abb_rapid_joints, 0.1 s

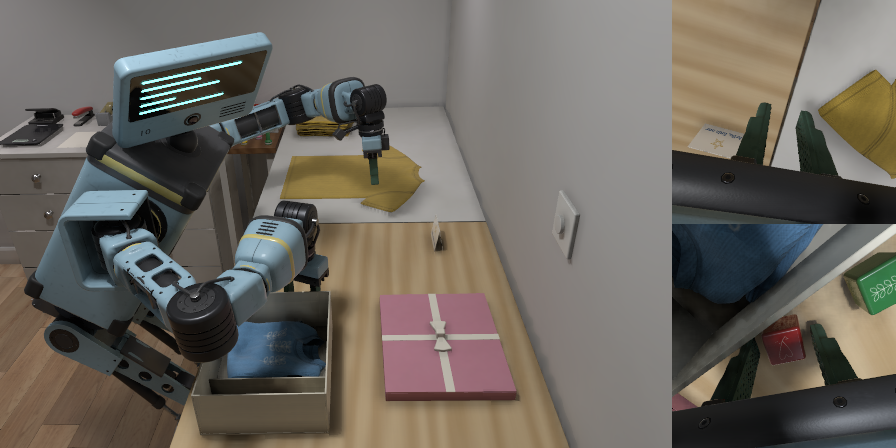R joints 125 53 -85 126 93 -94 6, 428 -217 833, 0 -1 -100, -92 39 0, 50. L joints 134 35 -82 86 -83 97 -127, 590 182 940, 7 -10 -99, 0 100 -10, 26. Torso joints 279. Base. Camera 569 -1177 1581, -6 87 -50, 100 4 -4
T_ROB_R: MoveAbsJ [125.0,53.0,-85.1,125.8,92.8,-94.3,6.1], vmax, fine, tool0;
T_ROB_R: g_MoveTo 50.3;
T_ROB_L: MoveAbsJ [134.5,34.9,-81.6,85.6,-82.6,97.5,-127.3], vmax, fine, tool0;
T_ROB_L: g_MoveTo 26.0;
Set_torso [279.4];
Set_base [0.0,0.0,0.0];

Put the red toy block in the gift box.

T_ROB_R: MoveAbsJ [124.6,53.0,-85.3,125.9,92.2,-94.0,6.1], vmax, fine, tool0;
Set_base [-0.2,0.0,0.0];
